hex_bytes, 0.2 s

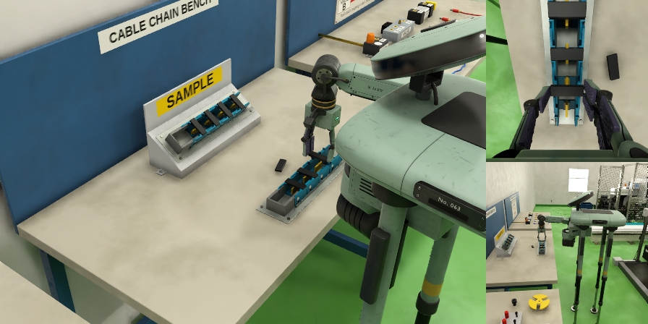R 214 852 1320, 0 100 -1, -81 0 59, 57. Base. Camera 930, 0 56 83, 100 0 0

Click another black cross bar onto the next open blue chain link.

7FB7F78048008008009FC800800800
